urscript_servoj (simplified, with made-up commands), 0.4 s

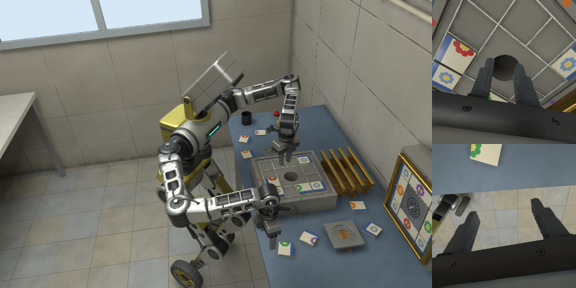R joints 90 49 -81 86 90 -99 -11, 498 -277 135, -1 0 -100, 74 -67 -1, 74. L joints 106 37 -97 112 103 -88 -133, 391 115 145, 0 0 -100, 44 90 0, 28. Torso joints 321. Base. Camera 828 -993 1161, -46 64 -61, 84 53 -8
right: servoj([1.5717, 0.8527, -1.4115, 1.5045, 1.5656, -1.7340, -0.1849])
right: rq_move(83)
left: servoj([1.8438, 0.6489, -1.6890, 1.9476, 1.7942, -1.5347, -2.3205])
left: rq_move(190)
set_torso([0.321])
set_base([0.000, 0.000, 0.0000])

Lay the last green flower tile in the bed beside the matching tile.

right: servoj([1.5608, 0.7678, -1.4641, 1.4500, 1.5491, -1.6693, -0.4602])
left: servoj([1.9017, 0.8291, -1.7325, 1.9487, 1.8094, -1.5666, -2.1962])
set_base([0.000, 0.000, 0.0002])
